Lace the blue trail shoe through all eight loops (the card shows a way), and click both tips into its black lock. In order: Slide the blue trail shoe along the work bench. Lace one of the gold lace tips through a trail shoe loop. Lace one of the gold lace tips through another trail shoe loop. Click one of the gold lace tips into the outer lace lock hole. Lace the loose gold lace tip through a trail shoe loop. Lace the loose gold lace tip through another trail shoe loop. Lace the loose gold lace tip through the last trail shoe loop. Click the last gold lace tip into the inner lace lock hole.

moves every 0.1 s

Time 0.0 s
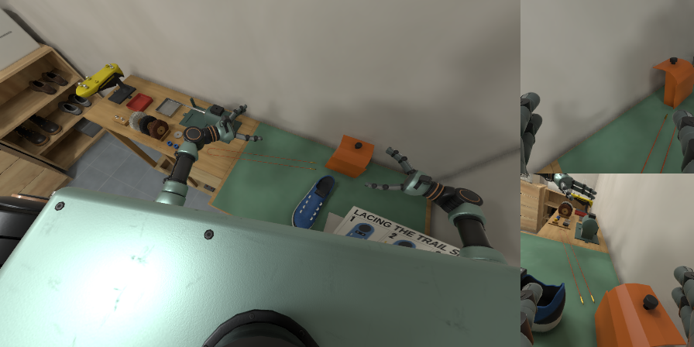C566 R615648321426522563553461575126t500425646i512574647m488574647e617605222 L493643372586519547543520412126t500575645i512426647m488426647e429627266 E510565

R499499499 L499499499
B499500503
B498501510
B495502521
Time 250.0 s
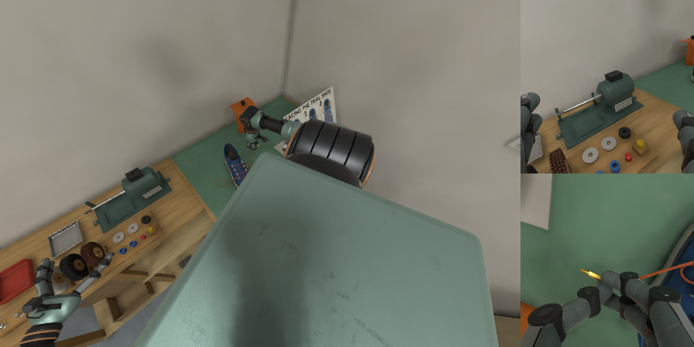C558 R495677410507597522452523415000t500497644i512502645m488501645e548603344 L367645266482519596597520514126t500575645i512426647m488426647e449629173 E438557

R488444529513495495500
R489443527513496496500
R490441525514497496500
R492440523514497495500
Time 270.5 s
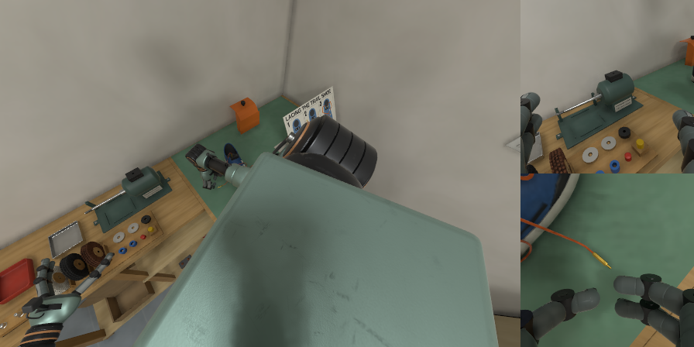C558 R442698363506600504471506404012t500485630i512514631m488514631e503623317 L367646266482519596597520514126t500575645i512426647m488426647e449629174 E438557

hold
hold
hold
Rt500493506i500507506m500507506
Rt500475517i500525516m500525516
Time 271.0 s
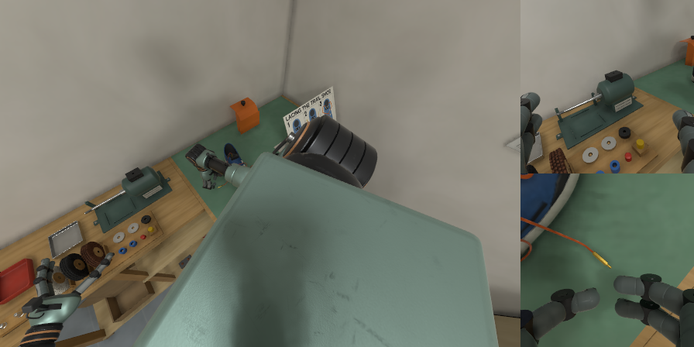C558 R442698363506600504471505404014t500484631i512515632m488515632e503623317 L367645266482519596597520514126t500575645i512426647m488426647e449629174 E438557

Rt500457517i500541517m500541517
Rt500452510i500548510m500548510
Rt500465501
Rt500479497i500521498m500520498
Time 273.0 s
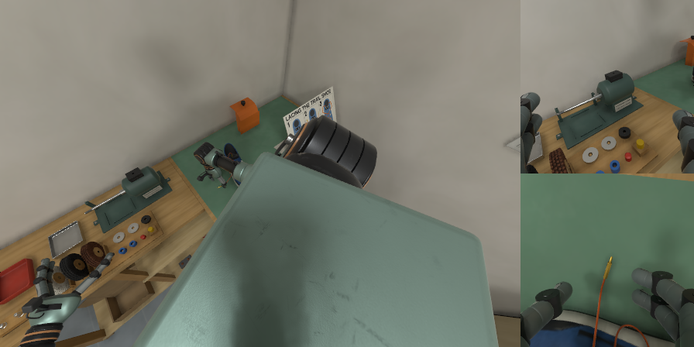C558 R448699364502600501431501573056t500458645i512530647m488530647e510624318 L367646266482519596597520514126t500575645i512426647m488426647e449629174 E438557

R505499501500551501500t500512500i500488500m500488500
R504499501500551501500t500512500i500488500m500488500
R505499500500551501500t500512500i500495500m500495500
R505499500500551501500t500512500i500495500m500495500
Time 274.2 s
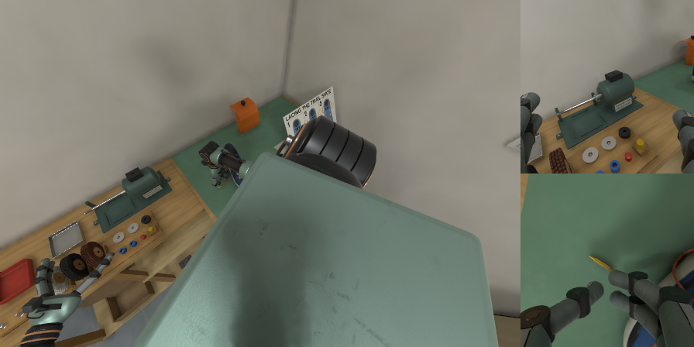C558 R451699365500600500542500591004t500488643i512509645m488510645e514624319 L367646266482519596597520514126t500575645i512426647m488426647e449629174 E438557

hold
Rt500498501
Ri500501500
Rm500501500
hold
R501509499500503500500
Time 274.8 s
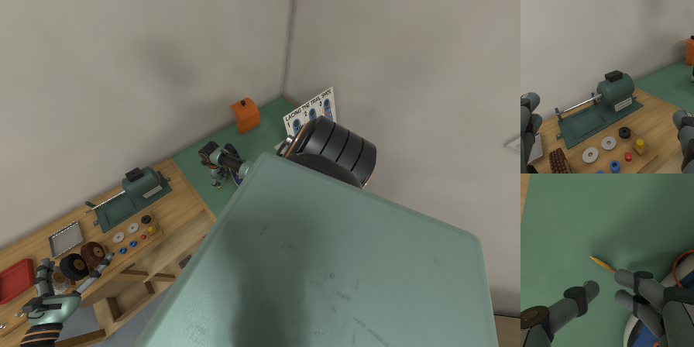C558 R451699365500600500542500591014t500484645i512515647m488515647e514624319 L367646266482519596597520514126t500575645i512426647m488426647e449629174 E438557

R501526499500507499500
R501533498500508499500
R500524498
R500511499
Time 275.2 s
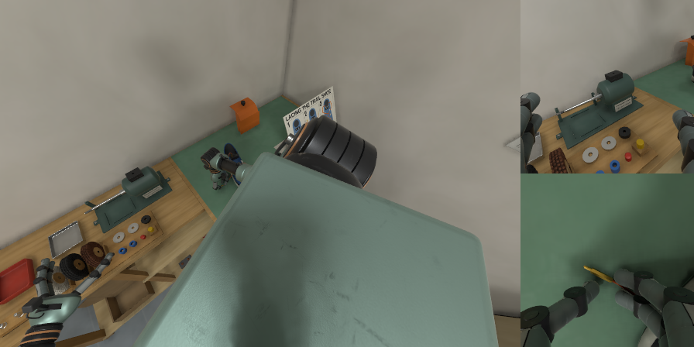C558 R451710365501600499549500587014t500484645i512515647m488515647e509623319 L367646266481519596597520515126t500575645i512426647m488426647e449629174 E438557

hold
hold
hold
hold
Rt500505500i500495500m500495500
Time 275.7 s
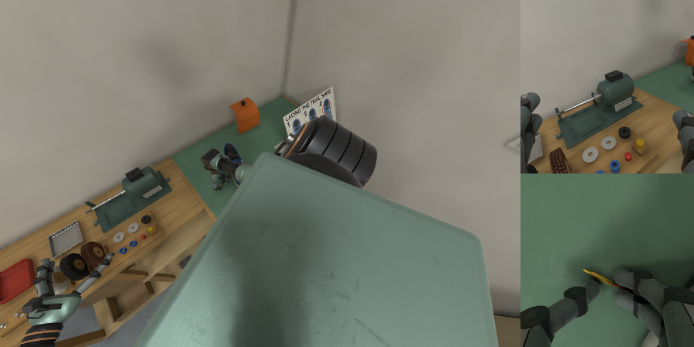C558 R450710365500600500549500587014t500484645i512515646m488515647e508623319 L367646266482519596597520515126t500575645i512426647m488426647e449629174 E438557

hold
Rm500495500
Rt500505500i500495500m500495500
Rt500505500i500495500m500495500
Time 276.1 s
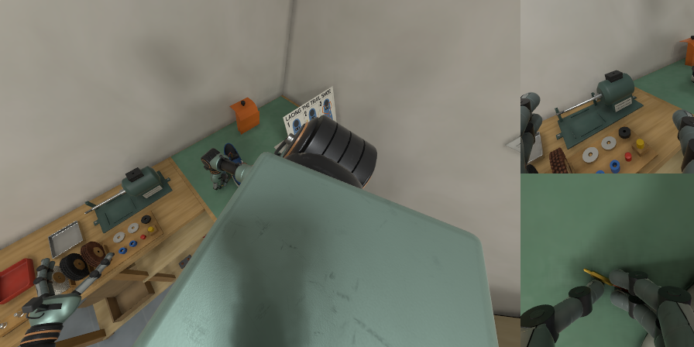C558 R450710365500600500549500587004t500489645i512510647m488510647e509623319 L367646266482519596597520515126t500575645i512426647m488426647e449629174 E438557

Ri500495500m500495500
Ri500498500m500498500
Rt500507497i500494498m500494498
Rt500515493i500489495m500488495
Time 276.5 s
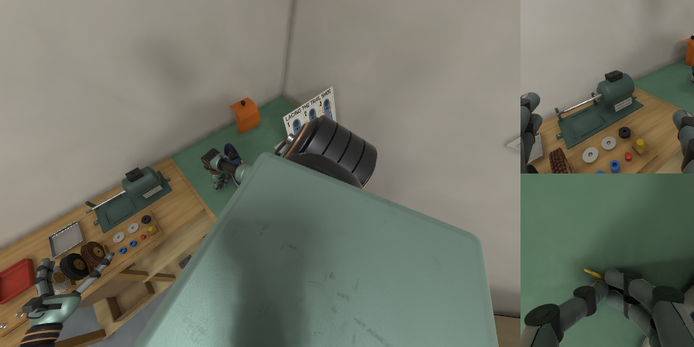C558 R450710365500600500549500587000t500493645i512505646m488505646e509623319 L367646266482519596597520515126t500575645i512426647m488426647e449629174 E438557

Rt500520489i500484492m500484492
hold
hold
R502486499
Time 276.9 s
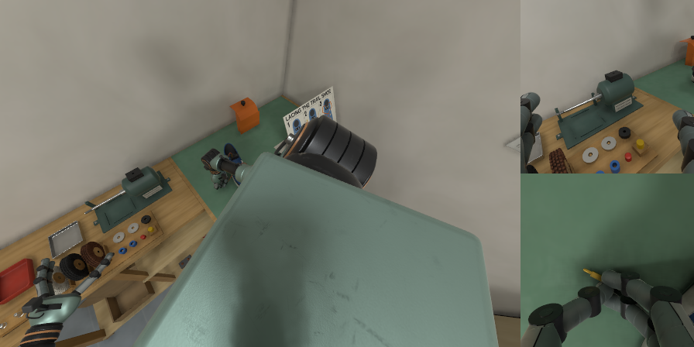C558 R450710365500600500549500587000t500497643i512503645m488502645e509623319 L367645266482519596597520514126t500575645i512426647m488426647e449629174 E438557

R502475499
R501478500
hold
R501498499500500500500
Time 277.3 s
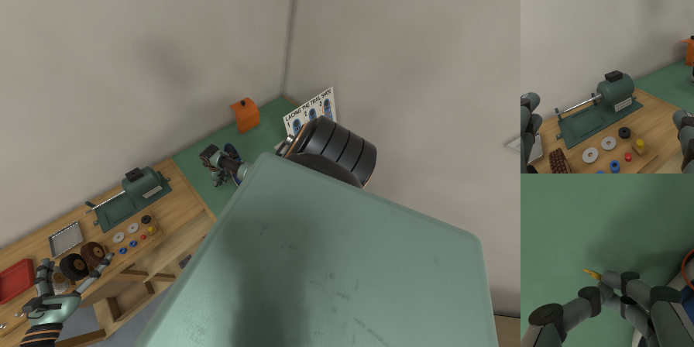C558 R450704365500600500549500587000t500497643i512503645m488502645e512624319 L367645266482519596597520514126t500575645i512426647m488426647e449629174 E438557

hold
hold
R494482514500495506500
R488464528500490513500
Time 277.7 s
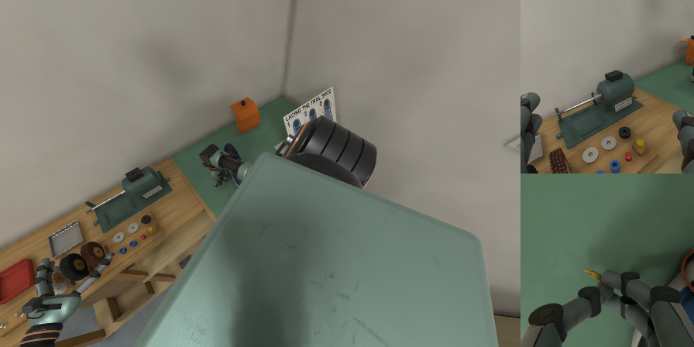C558 R450702366498600500547501588000t500497643i512503645m488502645e513624320 L367646266482519596597520514126t500575645i512426647m488426647e449629174 E438557

R486452535501486516500
R487450532501484517500
R486448527502484516500
R486445523503483516500
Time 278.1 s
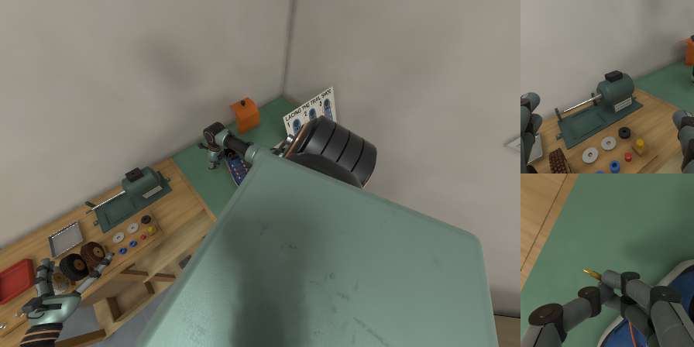C558 R443682380475597499526508596000t500498643i512503645m488502645e520618331 L367645266482519596597520514126t500575645i512426647m488426647e449629173 E438557

R486442518504482516500
R488442514505482515500
R490441509505481515500
R491439505506480515500
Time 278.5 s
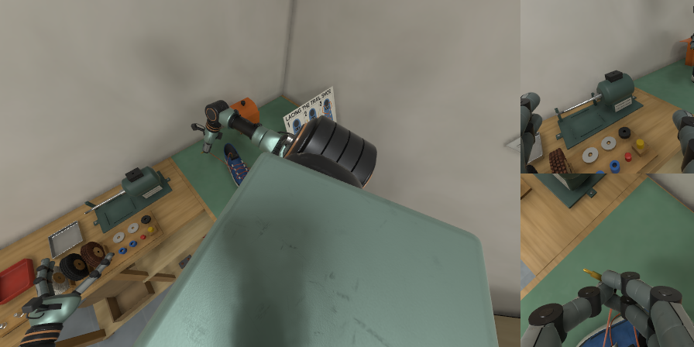C558 R437658386456590496499504600000t500498643i512503645m488502645e527611341 L367646266482519596597520514126t500575645i512426647m488426647e449629173 E438557

R492437500506479515500
R493438495506479514500
R495438490507479514500
R497441486507479513500
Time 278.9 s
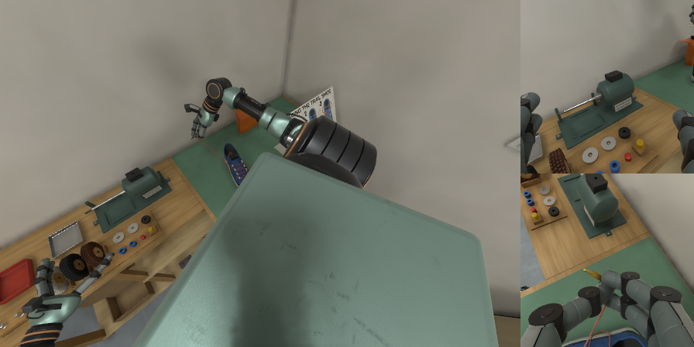C558 R434633385441580489471491595000t500498643i512503645m488502645e534601349 L367645266482519596597520514126t500575645i512426647m488426647e449629173 E438557

R499441481507478513500
R501447479506479511500
R502465485504486507500
R501487493
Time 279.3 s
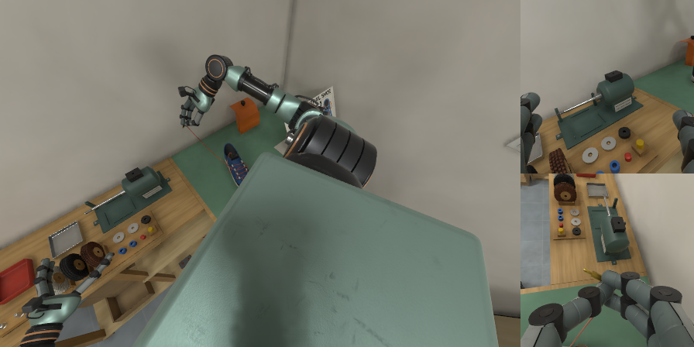C558 R433613378434573479449477583000t500498643i512503645m488502645e540592354 L367645266482519596597520514126t500575645i512426647m488426647e449629174 E438557

R500498498500499501500
hold
hold
hold
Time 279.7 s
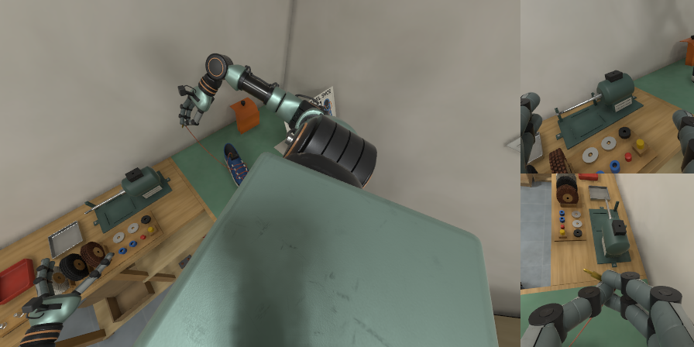C558 R433612378434572479448477582000t500498643i512503645m488502645e540592354 L367646266482519596597520514126t500575645i512426647m488426647e449629173 E438557

hold
R502499498
hold
hold
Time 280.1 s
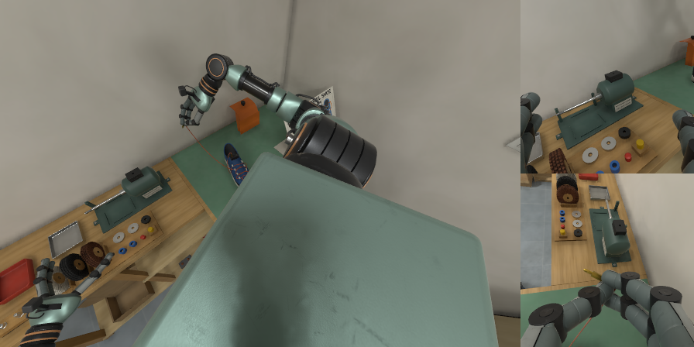C558 R434612378434572479448477582000t500498643i512503645m488502645e540591354 L367645266482519596597520514126t500575645i512426647m488426647e449629173 E438557

R501498498
hold
hold
hold
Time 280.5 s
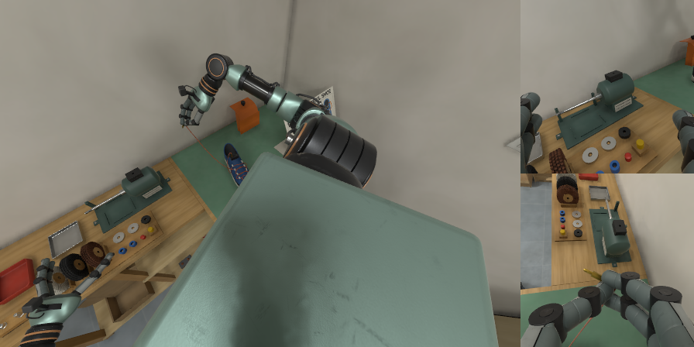C558 R434612377434572479448477582000t500498643i512503645m488502645e540591354 L367645266482519596597520514126t500575645i512426647m488426647e449629173 E438557

hold
hold
hold
R501527488504492503500
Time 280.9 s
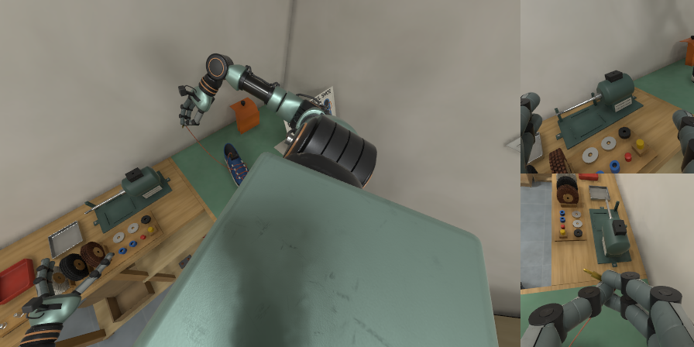C558 R434612377434572479448477582000t500498643i512503645m488502645e540591354 L367645266482519596597520514126t500575645i512426647m488426647e449629173 E438557

R501554478508484505500
R504570473510481507500
R506565475511483508500
R510564477513484508500
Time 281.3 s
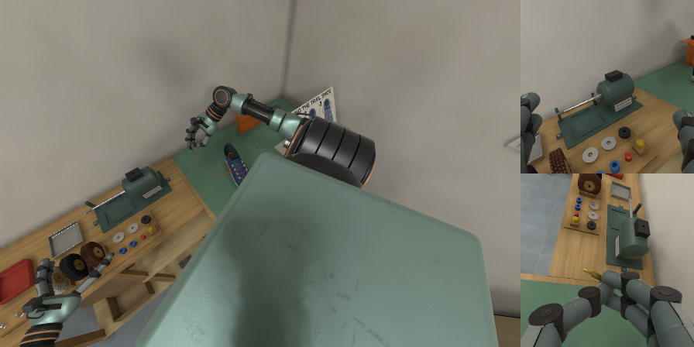C558 R434637368433569472434462565000t500498643i512503645m488502645e543602346 L367645266482519596597520514126t500575645i512426647m488426647e449629173 E438557

R512563478515484509500
R513560480516484509500
R513557482517485509500
R514558483520485508500
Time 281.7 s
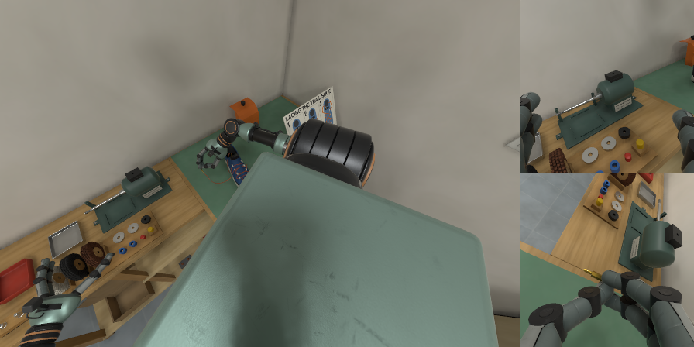C558 R439662361431567472428442538000t500498643i512503645m488502645e546612335 L367645266482519596597520514126t500575645i512426647m488426647e449629174 E438557

R516561484522485507500
R521564484523484506500
R525563486524484505500
R528550491525485503500
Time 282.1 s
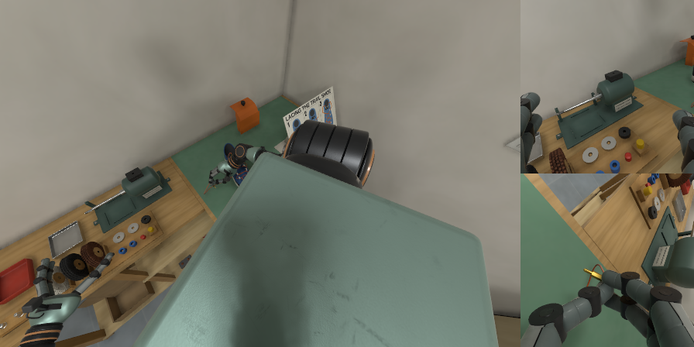C558 R447688355431569478429429502000t500498643i512503645m488502645e547620323 L367646266482519596597520514126t500575645i512426647m488426647e449629174 E438557

R528529500524485502500
R529499516526484502500
R529476530528482502500
R526464536528480500500
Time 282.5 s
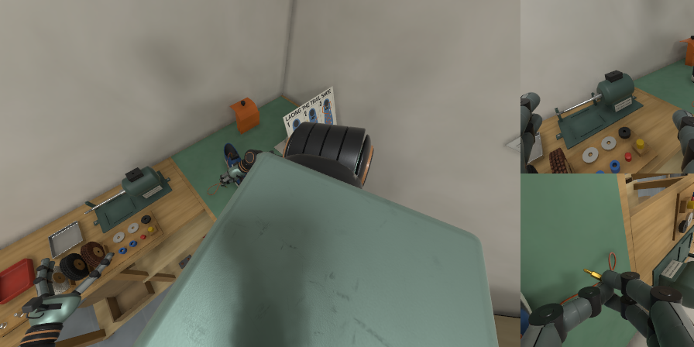C558 R458692360432573489436434461000t500498643i512503645m488502645e556615324 L367646266482519596597520514126t500575645i512426647m488426647e449629174 E438557

R526466536528479498500
R526475534526479495500
R527487532524480493500
R524491532524479492500
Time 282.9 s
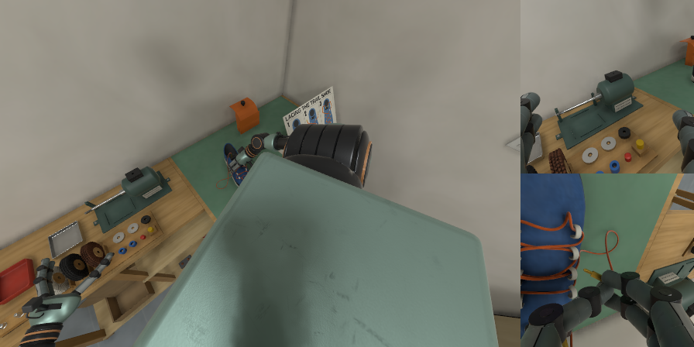C558 R469682375439579498450459424000t500498643i512503645m488502645e564601336 L367645266482519596597520514126t500575645i512426647m488426647e448629174 E438557

R522492530523480492500
R513493519515487495500
hold
R501499500
